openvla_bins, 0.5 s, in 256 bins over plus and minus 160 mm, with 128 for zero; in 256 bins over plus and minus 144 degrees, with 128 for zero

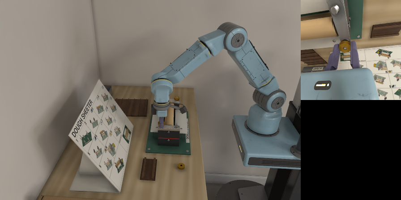R 48 105 1126, 2 87 50, 1 50 -87, 27. Base. Camera 783, -1 -87 -50

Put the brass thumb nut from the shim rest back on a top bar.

120 126 133 129 175 155 61 128 128 128
